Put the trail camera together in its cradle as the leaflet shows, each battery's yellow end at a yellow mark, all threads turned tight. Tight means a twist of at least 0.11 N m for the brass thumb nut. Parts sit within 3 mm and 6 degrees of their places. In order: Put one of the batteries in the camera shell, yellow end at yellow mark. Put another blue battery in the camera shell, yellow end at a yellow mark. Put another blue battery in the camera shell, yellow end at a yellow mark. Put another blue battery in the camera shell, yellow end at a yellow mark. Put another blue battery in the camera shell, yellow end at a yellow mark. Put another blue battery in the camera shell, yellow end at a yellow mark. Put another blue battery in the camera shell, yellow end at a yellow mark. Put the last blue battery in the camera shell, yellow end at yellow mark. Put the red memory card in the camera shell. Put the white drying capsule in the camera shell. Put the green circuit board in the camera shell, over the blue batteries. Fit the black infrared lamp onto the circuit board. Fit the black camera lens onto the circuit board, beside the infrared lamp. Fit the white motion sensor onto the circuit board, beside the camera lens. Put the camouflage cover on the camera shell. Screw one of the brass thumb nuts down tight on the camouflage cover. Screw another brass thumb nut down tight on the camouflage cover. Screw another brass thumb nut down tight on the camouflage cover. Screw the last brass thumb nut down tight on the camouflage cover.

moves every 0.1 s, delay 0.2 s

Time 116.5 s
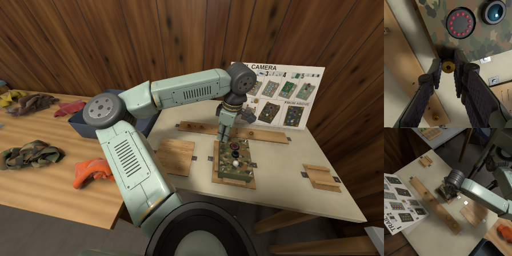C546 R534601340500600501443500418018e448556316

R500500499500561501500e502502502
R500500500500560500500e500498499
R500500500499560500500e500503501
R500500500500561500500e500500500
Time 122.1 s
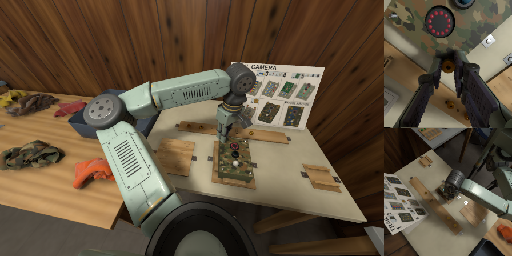C546 R534601340500600500412500452018e448556316

R500500499500562500500e501499500
R500500500500561500500
R500500500500558500500
R500500500500537501500
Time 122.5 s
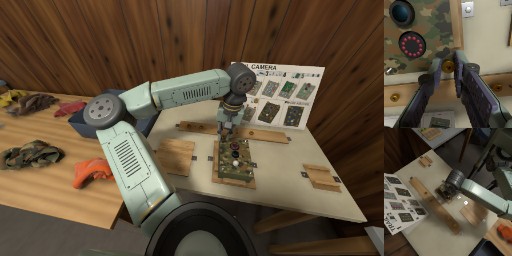C546 R534601340500600500408500539018e448556316

R500500500500514500500
R500500500500502500500
hold
R500500500500496500510
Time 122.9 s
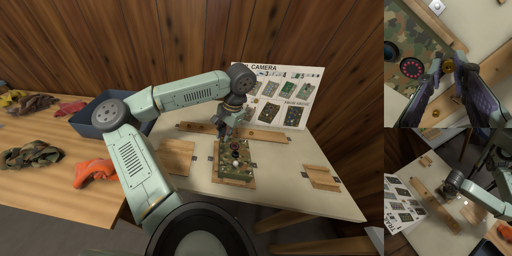C546 R534602340500600500442500581018e449561318

R500500500500475500508
R500500500500452500500e498481493
R500500500500441500500
R500499500500440500500
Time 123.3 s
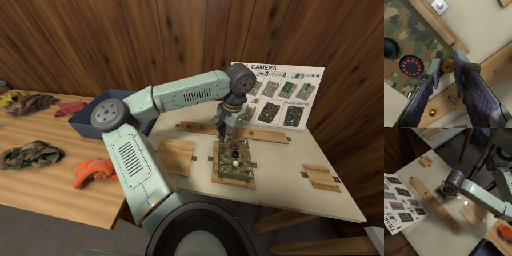C546 R534602340500600500431500573023e449560317

R500500500500440500500e498475489
R500500500500439499500
R500500500500439499500e498490494
R500499500500440500500e500498499
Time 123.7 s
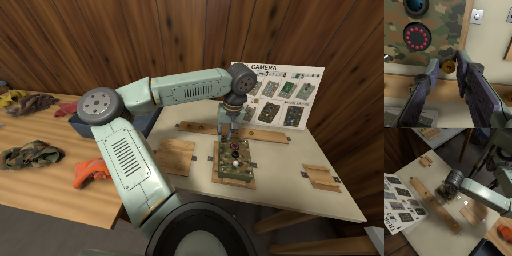C546 R534602340499600500400499493026e449549313

R500500500500438500500e500502501
R500500500500438500500e499503501
R500500500500439500500e499500500
R500500500500439500500e500502501
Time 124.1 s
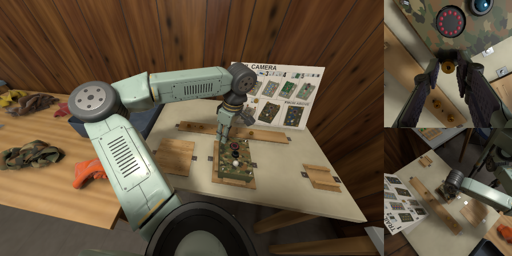C546 R534601340500600500443500418026e449546312

R500500500500438500500e500496498
R500500500500440500500e499499499
R500500500500439500500e500498499
R500500500500440500500e499503501
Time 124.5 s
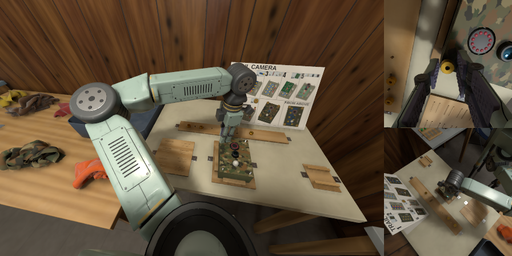C546 R534602340500600500529500404026e449546312

R500500500500439500500e499503501
R500500500500439500500e499501500
R500500500500439500500e500502501
R500500500500438500500e500498499
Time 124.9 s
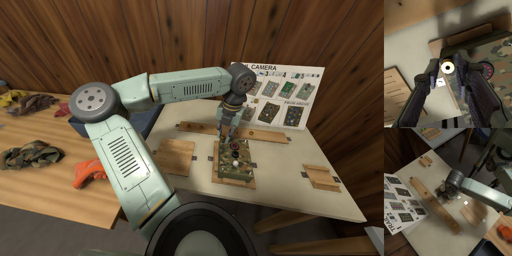C546 R534602340500600500593500463026e449547312

R500500500500438500500e500500500
R500500500500438500500e501496498
R500500500500439500500e500502501
R500500500500442500488e501496499
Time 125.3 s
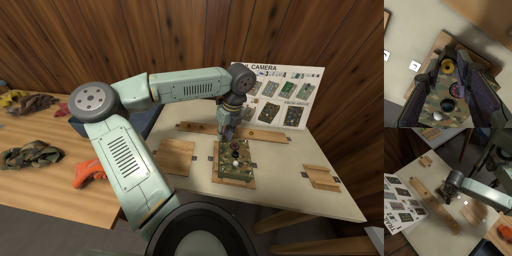C546 R534602340500600500587500549026e449546312

R500500500500464500500
R500500500500493500500
R500500500500524500500
R500500500500548500500e499522509
